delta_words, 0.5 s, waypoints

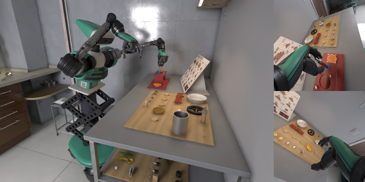R -28 118 901, 5 100 -2, 95 -5 -29, 79, tips 15 0 124, 24 93 126, 7 94 125, -10 40 66, -21 39 60. L 205 254 1364, -16 99 -5, -29 1 96, 27, tips 14 -26 125, 23 -68 125, 6 -68 125, -10 -40 66, -22 -39 59. Base. Camera 447, 0 35 94, 100 0 0

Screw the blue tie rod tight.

R right 0 tipaway 0 open 1t500500500i500501500m500501500r500500500l500500500 L down 2 away 3 tipnear 19 ccw 45 tipleft 22 close 2t501498500i500502500m500502500r500500500l500500500 B500500500
